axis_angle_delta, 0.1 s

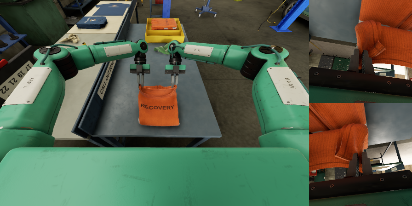R 553 -117 939, -70 1 -72, 0 -100 -1, 8. L 555 82 941, -69 1 -72, -1 -100 0, 8. Base. Head 0 56. Camera 128 0 1396, 56 0 -83, 0 -100 0

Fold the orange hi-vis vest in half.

right position: 1.5 0.0 -1.9; rotation: -0.62 0.72 0.33 0.8; gripper: 0.5
left position: 1.6 0.0 -1.9; rotation: 0.67 0.74 0.10 0.8; gripper: 0.5
base: 0.0 0.0 0.0
